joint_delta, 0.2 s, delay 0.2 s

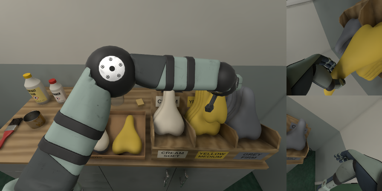R joints 167 -11 -57 96 -43 -39 15, 447 -414 1340, 1 -1 -100, 91 -42 1, 81, tips 13 -10 103, 18 89 104, 3 90 105, -11 90 102. L joints 132 -5 60 77 39 12 -91, 637 -90 1243, 80 31 -52, -35 94 2, 28, tips 13 -13 104, 18 -55 105, 4 -53 104, -10 -52 101. Torso joints 806. Base. Head 23 41. Camera 133 30 1548, 69 29 -66, 39 -92 0

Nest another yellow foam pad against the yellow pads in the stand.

R500500500500500500500500 L493478493473497501494485t500488498i499507498m500503499r500501500 B500500500
